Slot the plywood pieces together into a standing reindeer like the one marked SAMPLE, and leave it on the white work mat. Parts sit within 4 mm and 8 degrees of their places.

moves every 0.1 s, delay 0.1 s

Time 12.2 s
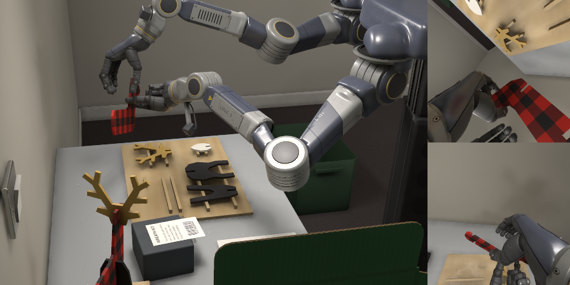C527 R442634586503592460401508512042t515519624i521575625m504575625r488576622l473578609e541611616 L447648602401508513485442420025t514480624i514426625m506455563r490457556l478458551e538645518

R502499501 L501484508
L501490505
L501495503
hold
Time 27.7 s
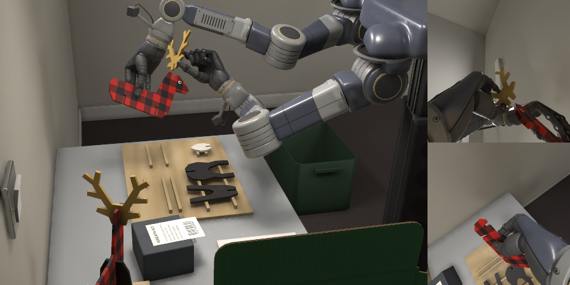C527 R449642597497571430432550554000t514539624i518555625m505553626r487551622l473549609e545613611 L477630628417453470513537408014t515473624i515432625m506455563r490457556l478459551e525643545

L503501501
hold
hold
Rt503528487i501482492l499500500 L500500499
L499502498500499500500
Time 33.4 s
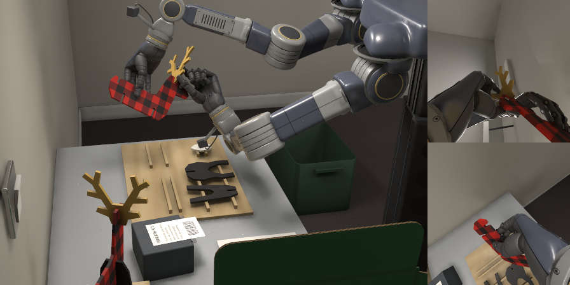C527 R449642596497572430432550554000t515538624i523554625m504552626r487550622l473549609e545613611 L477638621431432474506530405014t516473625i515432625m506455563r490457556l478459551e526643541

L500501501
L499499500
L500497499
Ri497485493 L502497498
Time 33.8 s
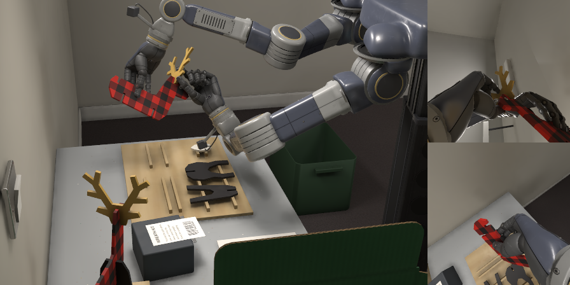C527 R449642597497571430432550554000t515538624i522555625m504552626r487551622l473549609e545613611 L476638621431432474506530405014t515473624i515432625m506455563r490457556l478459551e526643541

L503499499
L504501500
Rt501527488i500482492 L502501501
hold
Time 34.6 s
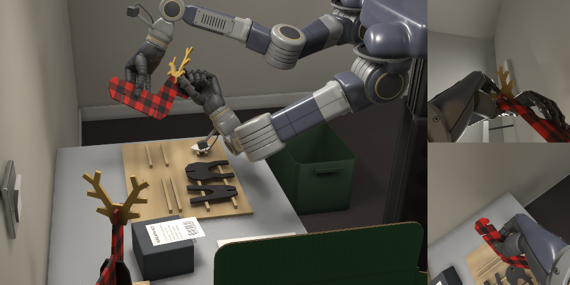C527 R449642597497571430432550554000t514539624i518554625m504552626r487550621l473548609e545613611 L477638621431432474506530405014t515473624i515432625m506455563r490457556l478459551e526643541

Ri498486493l499500500 L501500501
L501500500
Ri503482492 L500501498500501500500
Ri501483493 L500503495
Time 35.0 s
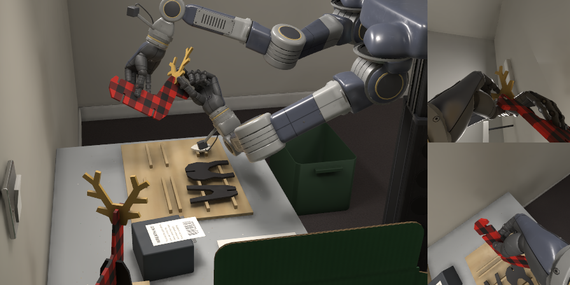C527 R449642597497571430432550554000t514538624i519554625m504552626r487550621l472548609e545613611 L477638621431432474506530405014t515473624i515432625m506455563r490457556l478459551e526643541

L500504494500502499500
L500503495
Ri500485493l501499499 L501501497
L501500499499500500500
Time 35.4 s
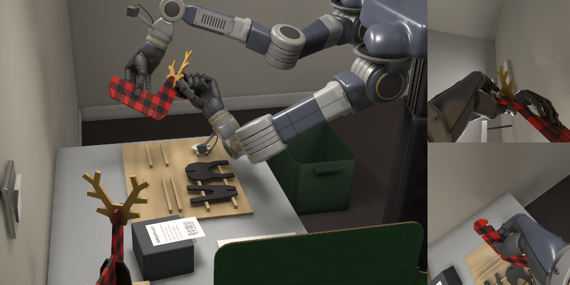C527 R449642597497571430432550554000t515538624i521554625m504552626r487550621l472548609e545613611 L476640618430433476504530405014t515473624i515432625m506455563r490457556l478459551e527643538

hold
Rt499528487i497487494 L501499501500500500500
hold
Rt498525489i498489495m501492496r501498499
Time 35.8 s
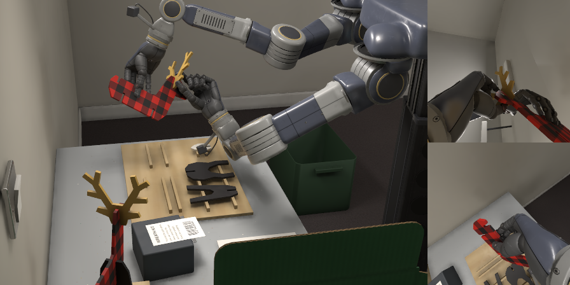C527 R449642597497571430432550554000t516538624i522554625m504552626r487550621l473548608e545613611 L476640618430433476504529404014t515473625i515432625m506455563r490457556l478459551e527643538

Rt497519492i500490496m501494497
Rt497515494i501491497m500495498r500499500
Rt498513495i500493497l501500500
Rt498512496i500494498m500496498
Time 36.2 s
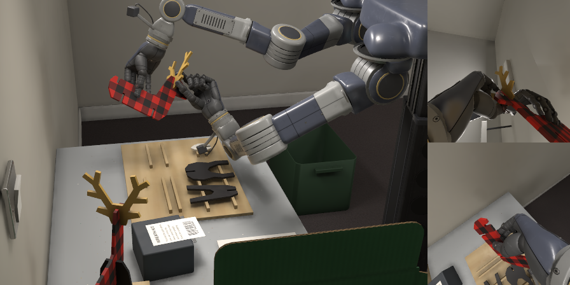C527 R449642597497571430432550554001t515538624i522555626m504553626r487551622l473548608e545613611 L476640618430433476504529404014t515473624i515432625m506455563r490457556l478459551e527643538

Rt498511496
R502499501498501501500t498510497
R502500501497502502500m501497499
R502500501496503503500t499509497
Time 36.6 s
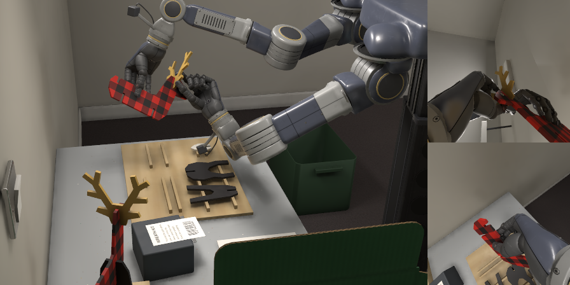C527 R449642597496570429432550554002t515537625i522555625m504552626r487550622l473549609e545613610 L476640618430433476504529404014t515473624i515432625m506455563r490457556l478459551e527643538

R503500502494504505500e508503492
R503500502493505506500l500501500
R503500501494505505500
R503501501495504504500
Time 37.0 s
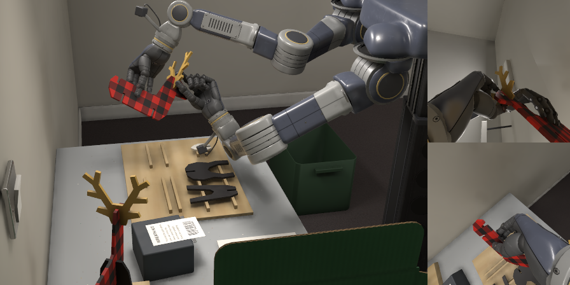C527 R449642597486563424432550554002t515537625i522555626m504552626r487550622l473549609e549615607 L476640618430433476504529404014t515473624i515432625m506455563r490457556l478459551e527643538

R502500501497503503500l499501501
R501499501498502502500t499509497
R501499502
hold
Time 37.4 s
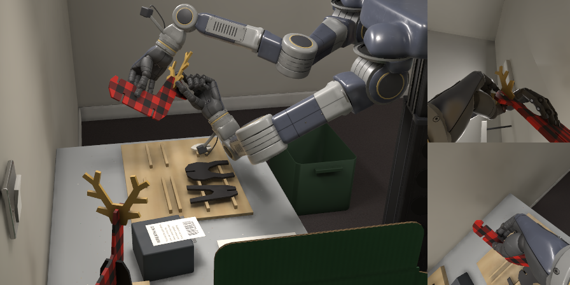C527 R449642597481559421432550554002t515537625i522555626m504552626r487550622l472550610e552617604 L476640618430433476504529404014t515473624i515432625m506455563r490457556l478459551e527643538

hold
Rt499516494i499491496m500495497l500499499
Rt501526489i498486494m500493496r501498499l501498499
Rt502530486i498484493m500492496r501497499
hold
Ri499483492
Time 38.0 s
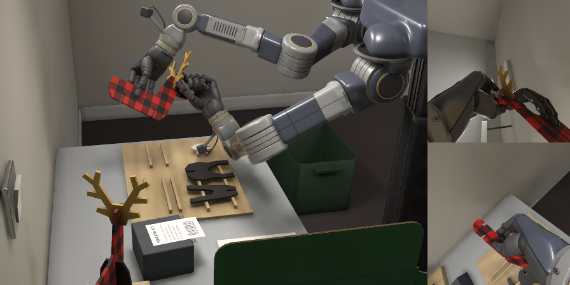C527 R449642597481559422432550554000t515538624i521555625m504552626r487550622l473548609e552617604 L476640618430433476504529404014t515473624i515432625m506455563r490457556l478459551e527643538

Rt501528487i499482492
Rr501497498 Lt501491498i501509498
Lt500497499i500503499
L502499501t500501500i500499500
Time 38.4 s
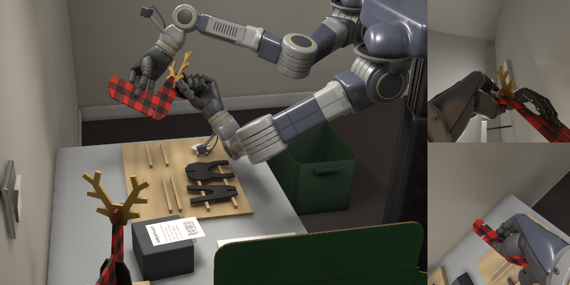C527 R449642597481559422432550554000t516538624i523554625m503552626r488550622l473548609e552617604 L476640618430433476504529404014t515473625i515432625m506455563r490457556l478459551e527643538

Lt500502500i500498500
Lt500503500i500497500
Lt500504500i500496500
Lt500512500i500488500m500501505r500502504l500501504
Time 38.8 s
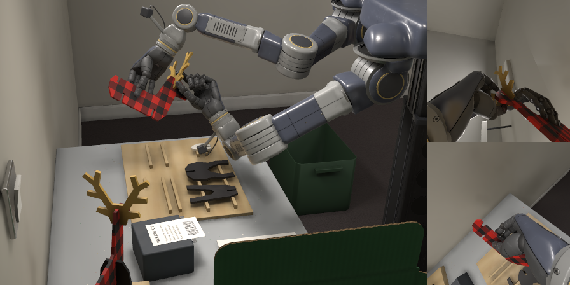C527 R449642597481559422432550554000t516538624i524554625m503552626r488550621l473548609e552617604 L476640618430433476504529404018t515475625i515430625m506455563r490457556l478459551e527643538

Lt500519500i500481500m500500506r500501504l500501503
Lt500521500i500480500m500500506r500502507l501502505
Li500488500m500500506l500500503
Lm500501505r500500504l500500503
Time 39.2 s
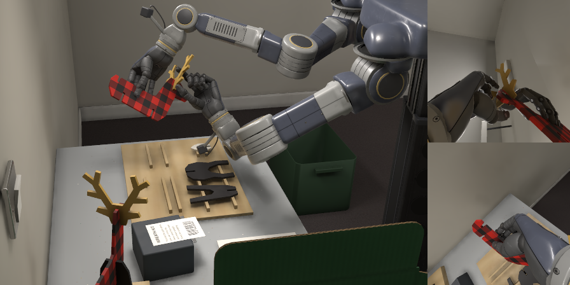C527 R449642597481559421432550554000t516538624i524554625m503552626r488550621l473549609e552617604 L476640618430433476504529404049t515496625i515408626m506456569r490459562l478460555e527643538

Rt500529487m501492496l502499500 Lr500500502l500500503
Lr500500502l501500502
R502498501 L502500501
R502496501 L504499502r500500502l501500501
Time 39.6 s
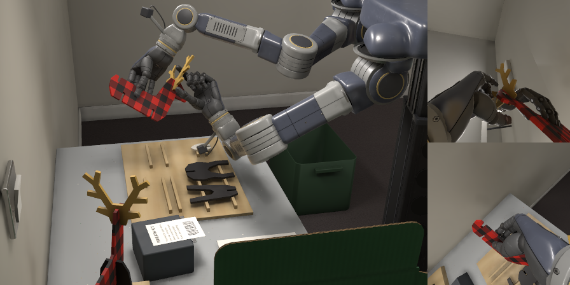C527 R449642597481559421432550554000t516538624i524554625m503552626r488550622l474549609e552617604 L476640618430433476504529404054t515500625i515406626m506457574r490459565l478460558e527643538

R501491500 L508497503
R501485500 L512496504l500501501
R502479501 L516495505500500499500
R502477502 L518495506499500498500
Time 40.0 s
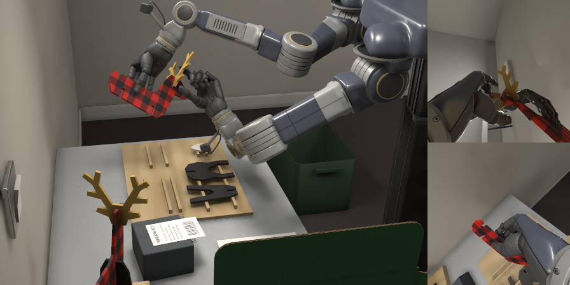C527 R449638597481559422432550554000t516538624i524554625m503552626r488550621l474549609e552616605 L479639619430433476504529404054t515500625i515406626m506457574r490459566l479460559e527643538

R501480503499502499500 L515500505498499494500
R501485504499503499500 L510507503498498489500e502503497
R501492504499504499500e500494501 L503514500497497483500e503504495
R501498505499506499500e501497499 L497519498496496479500e505505492
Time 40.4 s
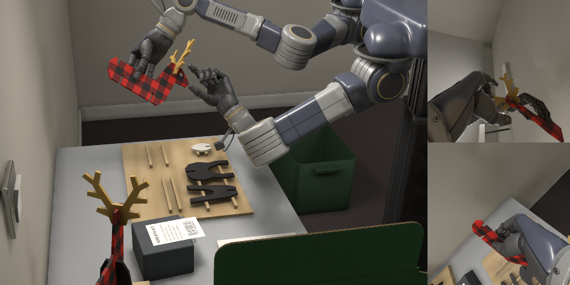C527 R449630598479558422435551556000t516538624i524554625m503552626r488550621l474549609e551611605 L485641621422442476510526404054t515500625i515406626m506457574r490459566l478461560e529645536

R501502506499506499500 L494522497496496476500
R501504506499506498500 L493524496495496475500
R501504507499507498500 L493525496495496475500
R501504507499507499500 L492525497495495475500
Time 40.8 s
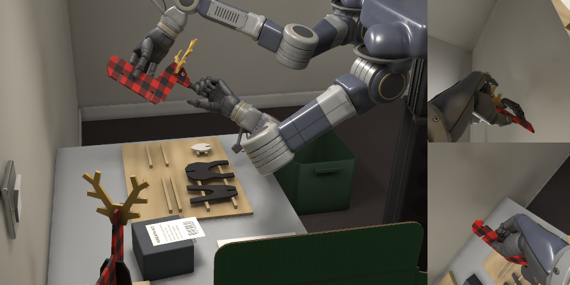C527 R449631600473558423440553560000t516538624i524554625m503552626r488550621l474549609e552611605 L482651619409468474522514404054t515500625i515406626m506457574r490459566l478461560e531647533

R501504507498507499500i496483492r500497499l501498499 L491525497495495475500e499498499
R501504507498507498500 L491525497495496474500
R501504506499507498500 L491524497495496474500
R501504506499507498500 L491524497496496474500
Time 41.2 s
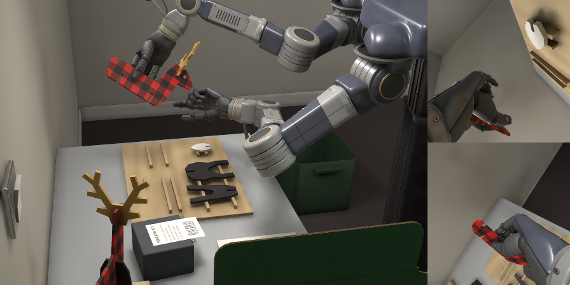C527 R448633603465556425450556566000t516538624i524554625m503552626r487550622l474548609e553613604 L476666617406507468532494405054t515500625i515406626m506457574r490459566l478461560e531647532

R501504506499507498500 L490525497496496474500
R501504507499507499500 L491525496496495474500
R501504507499507499500 L495521491498496475500e494487500
R500504507498507498500 L501517485501497475500
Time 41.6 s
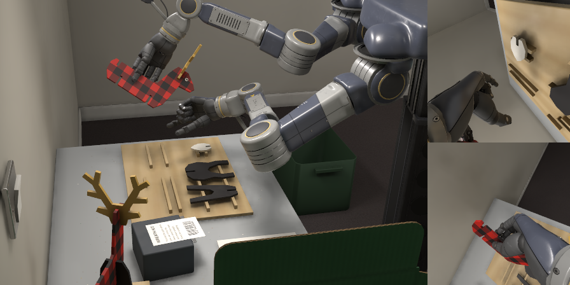C527 R448635605460556428457558569000t516538624i524554625m503552626r487550622l474548609e553614603 L473677615416537461533477408054t515500625i515406626m506457574r490459566l478461560e529644534

R501505507498508498500 L508511476504498476500m500500501
R501506508498509498500 L515506470508499476500
R501506508498510498500t499529486i496482491r501496498 L521502463512499477500
R501506509498510497500 L525499459513499477500
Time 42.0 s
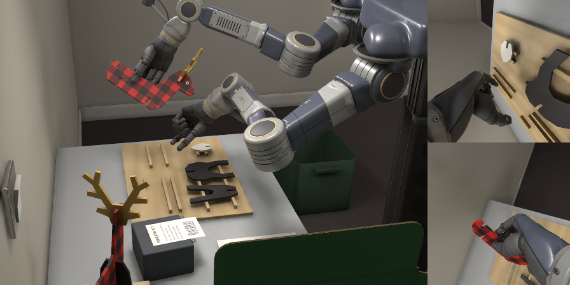C527 R447638609451555432470562572000t516538624i523554625m503552626r487550622l474548609e554617603 L477684603439570464524473407054t515500625i515406626m506457574r490459566l478461560e535641520

R501505509499510497500 L526499458514498477500
R500506509499510498500i499483492r500497499 L525499458514498477500
R500506509498510498500e498500501 L525499458514499477500e537502469
R500506509498510498500 L524499458513499478500
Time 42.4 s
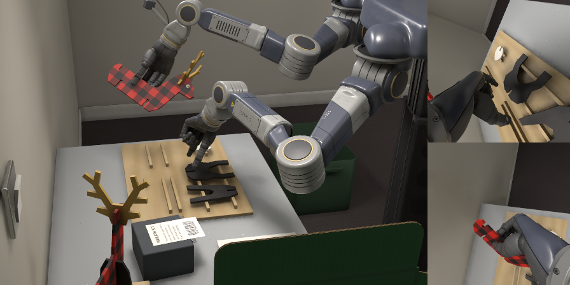C527 R446641612443556439484564575000t514538624i520554625m503552626r487550622l474548609e553618603 L489684584468593481519486403054t515500625i515406626m506457575r490459566l478461560e551642503

R500505508498508498500 L522500463512499480500
R501505507498507498500 L519501469510499483500
R501503505499505498500 L514501478507499487500
R501501504500503499500 L509500487504499491500
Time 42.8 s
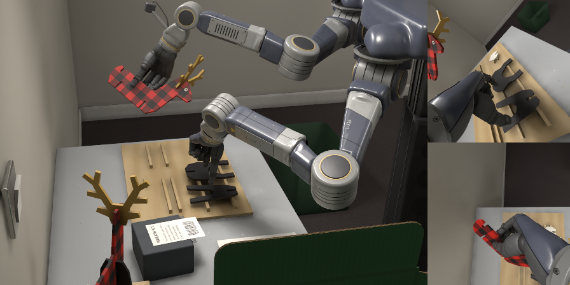C527 R446644616438556445495567574000t514538624i521554625m503552626r487550622l474548609e553618604 L499684569494600498518499402054t515500625i515406626m506457575r490459566l478461560e563645498

R501500503t501528487r501496498l500499499 L505500495
L502500499
hold
hold
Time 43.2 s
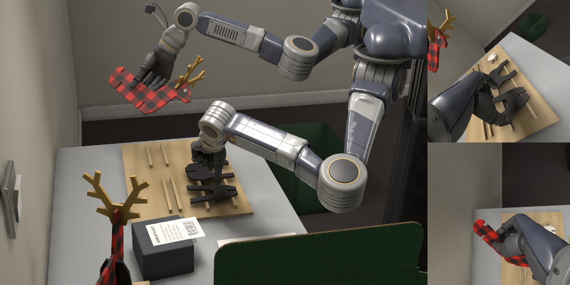C527 R445644616437556446496567574000t515538624i521554625m503552626r487550622l473548608e553618604 L500684567500600500519500402054t515500625i515406626m506457575r490459566l478461560e564646497

L501502501
L501506501
Rl499500500 L501512501
L500516500e501504502
L500517500
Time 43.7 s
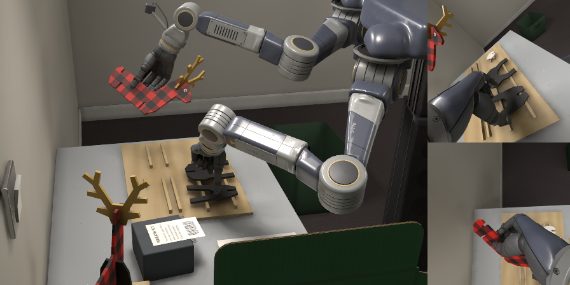C527 R445644616437556446496567574000t515538624i521554625m503552626r487550622l473548608e553618604 L500688567500600500519500402054t515500625i515406626m506457575r490459566l478461560e565647498

L500516500
L500512501
L501508501
L501504501500501500500
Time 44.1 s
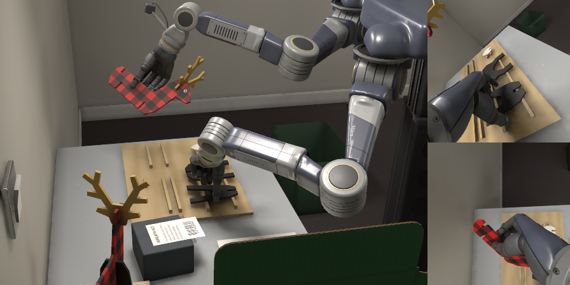C527 R445644616437556446496567574000t515538624i521554625m503552626r487550622l472548608e553618604 L500695567500600500519500402054t515500625i515406626m506457575r490459566l478461560e566650499

hold
Rt500528487l501499500
hold
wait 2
Lt500496500i500504500
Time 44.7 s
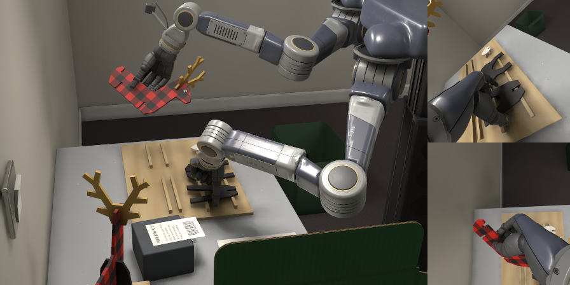C527 R445644616437556446496567574000t515538624i521554625m503552626r487550622l473548609e553618604 L500696567500600500518500402054t515500625i515406626m506457575r490459566l478461560e566650499

hold
Li500504500
Lt500496500i500504500
Li500504500
Lt500496500i500504500
Lt500497500i500504500
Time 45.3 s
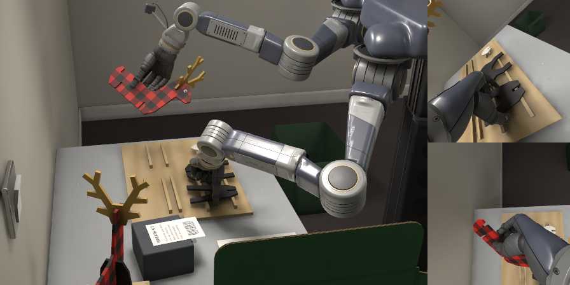C527 R445644616437556446496567574000t515538624i521554625m503552626r487550622l473548609e553618604 L500696567500600500518500402043t515494625i515414626m506457575r490459566l478461560e566650499

Lt500497500i500504500
Lt500501500i500499500
Lt501493500i501507500m500500499r500500499l500500499
Lt501485499i501515499m500500497r500500497l501500497
Lt501478498i502522497
Lm500500497r500500497l501499497
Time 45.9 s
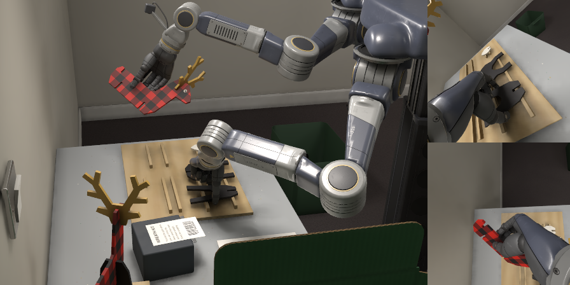C527 R445644616437556446496567574000t515538624i521554625m503552626r487550622l473548609e553618604 L500696567500600500518500402039t515491625i515417625m506457572r490459564l479461557e566650499

Lt501477497i502523496m500500497r500500497l501500497
Li502522497m500500497r500500497l500500498
Lm500500497r500500497l500500498
Lm500500497r500500497l500500498
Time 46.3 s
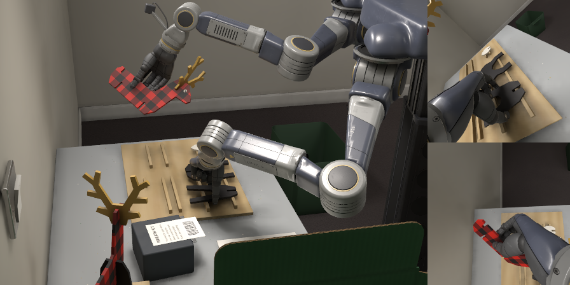C527 R445644616437556446496567574000t515538624i521554625m503552626r487550622l473548609e553618604 L500696567500600500518500402039t515491624i515418625m506457569r490460561l479461554e566650499

hold
Lm500500497r500499497l500499498
L501498501
L501493501
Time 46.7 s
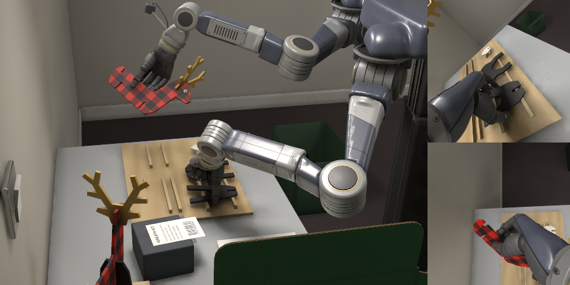C527 R445644616437556446496567574000t515538624i521554625m503552626r487550622l473548609e553618604 L500696567500600500518500402039t515491624i516417625m506457565r490459557l479460552e566650499

L502487501t502477497m500499498r499499499l500499499
R503500501498501500500 L499481501501499501500
R504502502495502499500 L494473500504498502500e496492497
R507505503491503498500 L487467499508497504500m500499499r500499499e497493497
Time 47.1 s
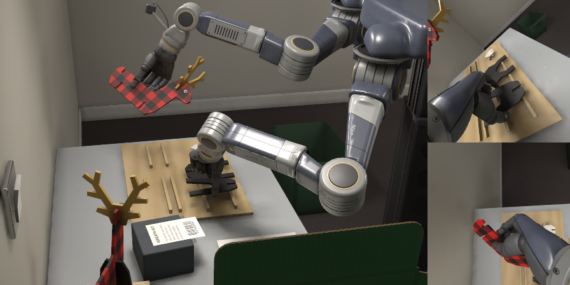C527 R446645616437555445498569572000t514538624i521554625m503552626r487550622l473548609e553618604 L498687567499600503519503402039t515491624i516417625m506456563r490458557l478459551e565648498

R510508504486504497500 L479464499512496506500e498499500
R513511504481505496500 L472462499516494508500e498505504
R516514505478507496500 L466462498520492510500e498511508
R517516506476508495500 L462464499522492511500e495514511
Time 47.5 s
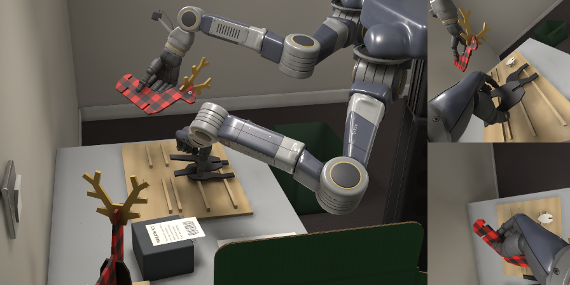C527 R450648617435544438506584554000t515538624i521554625m503552626r487550622l473548609e554617603 L487673567488597522525524406040t515491624i516417625m506455563r490457556l478459551e564648498

R517516505475507495500 L461467502522492511500e491514514
R517515505475507495500 L462471508521491510500e489515517
R517516505475506494500 L462477516520490508500e486516520
R517516505475505494500 L463484523518490507500e484517524
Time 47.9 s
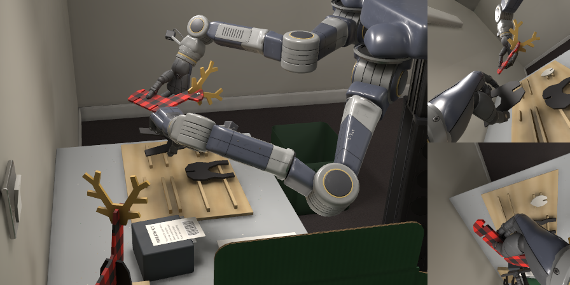C527 R457655619430524433517597517000t515538624i521554625m503552626r487550622l473548609e554614603 L469658570470581549530557424040t515491624i516417625m506455563r490457556l478459551e561654504

R516515505475505494500 L463489529517490507500e484517528
R515514504477504495500 L468493532516491506500e486517529
R513512504480503495500 L476496531514492505500e489516527
R510509503485502496500 L486498528510494504500
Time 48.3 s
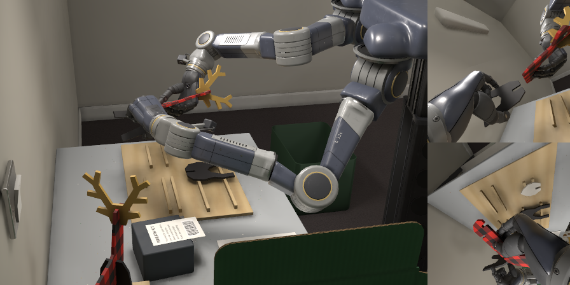C527 R464662620426504433526594477000t515538624i521554625m503552626r487550622l473548609e549611607 L451653584454562564534579448040t515491624i516417625m506455563r490457556l478459551e553663518

R507505502491501498500 L496499524506496503500
R505502501495501499500 L503501518503498502500
Rm502492496r501497499l500498499 L506500512501499501500
L505500507
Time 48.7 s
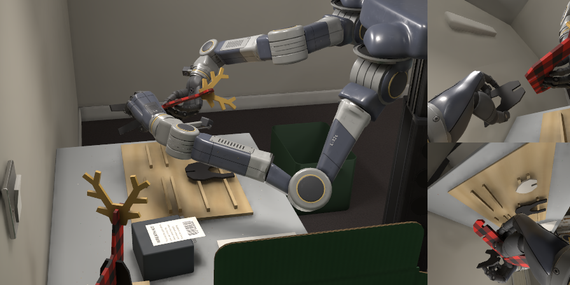C527 R466663621425499434527591467000t515538624i521554625m503552626r487550622l473548609e547611609 L450654592450557565533582454040t515491624i516417625m506455563r490457556l478459551e553666523

hold
R501500501m500494497 L502499502
hold
Lt503477497r500499500l500499500
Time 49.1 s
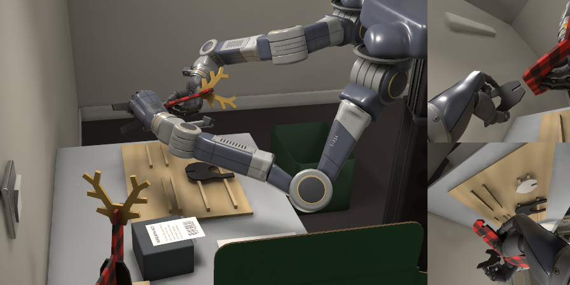C527 R466663621425499434527591467000t515538624i521554625m505552626r488549622l473547608e547612609 L451654593450557565534582454040t515491624i516417625m506455563r490457556l478459551e554667523

L503499501
L504498503500499500500
L507498506500499499500
L512498510
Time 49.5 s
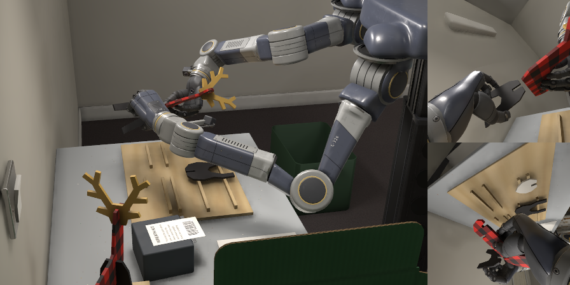C527 R466663621425499434527591468000t515538624i521554625m504552626r488549622l473547608e547612609 L453653594450557565534582455040t517491624i516417625m506455563r490457556l478458551e555667523

R501499501 L514498511500499500500
L515498512e506502497
L513499509
L508499506t500477497
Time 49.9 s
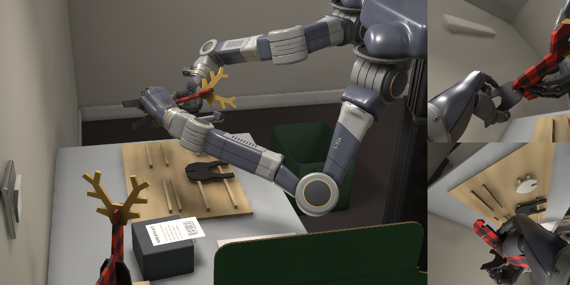C527 R466663621425499434527591468000t515538624i521554625m504552626r488549622l473547608e547612609 L458653598449557565535582455040t517491624i516417625m506455563r490457556l478458551e557669522

Rl501499499 L505500504
L504500502
hold
L501500502
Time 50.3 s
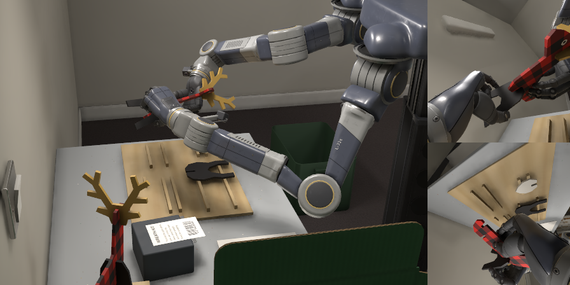C527 R465663621425499434527591468000t515538624i521554625m504552626r488549622l473547608e547612609 L459653599449557565535582455040t516491624i515417625m506455563r490457556l478458551e559669522

L501500503
L501498503
L501497502
L502497501
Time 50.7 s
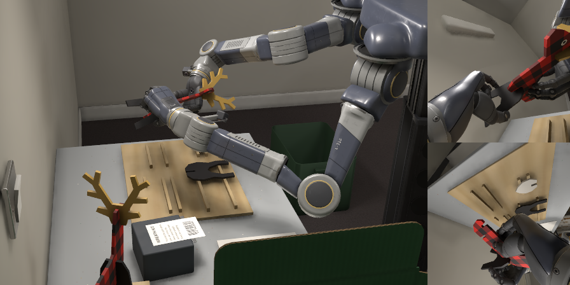C527 R465663621425499434527591468000t515538624i521554625m504552626r488549622l473547608e547612609 L459653600449557565535582455040t515491624i516417625m506455563r490457556l478458551e558669522

L503498500
L502499500
L501500501
hold
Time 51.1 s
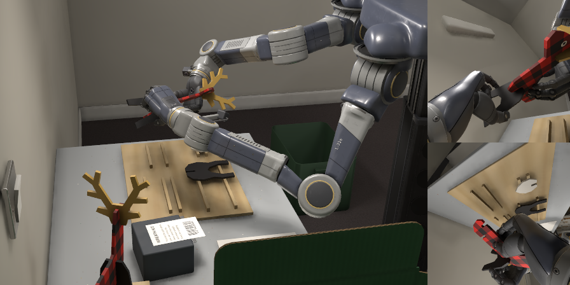C527 R466663621425499434527591467000t515538624i521554625m504552626r488549622l473547608e547612609 L459653599449557565535582455040t515491624i516417625m506455563r490457556l478458551e559669522

hold
hold
L503499502
L505499503
L506499505
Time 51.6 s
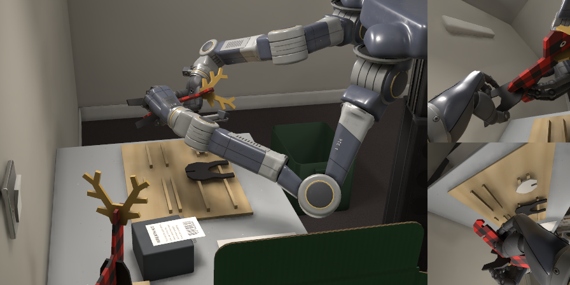C527 R465663621425499434527591468000t515538624i521554625m504552626r488549622l473547608e547612609 L460653600449557565535582455040t515491624i516417625m506455563r490457556l478458551e559669522

L508499506
L509499507
L508499507499499500500
L506499505
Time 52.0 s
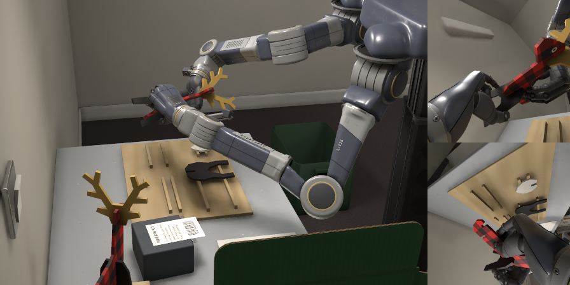C527 R466663621425499434527591468000t515538624i521554625m504552626r488549622l473547608e547612609 L463653602449557564535582455040t515491624i516417625m506455563r490457556l478458551e560670522

L505499503t503477497
hold
hold
hold
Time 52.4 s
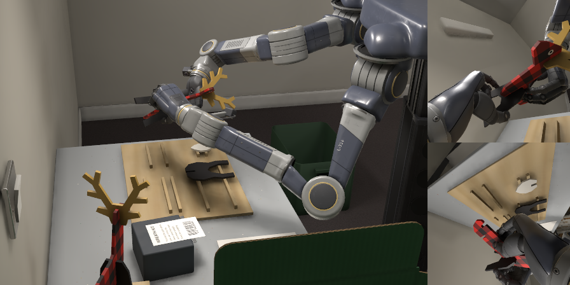C527 R466663621425499434527591468000t515538624i521554625m504552626r488549622l473547608e547612609 L464653603449558564535582455040t515491624i515417625m506455563r490457556l478458551e561670521

hold
Lt502483498i501517498
Lt501494500i500506500
Rr500496498l501499500 Lt500501500i500499500
Lt500502500i500498500
Lt500503500i500497500
Lt500504500i500496500
Lt500511500i500488500m500501505r500502503l501502503
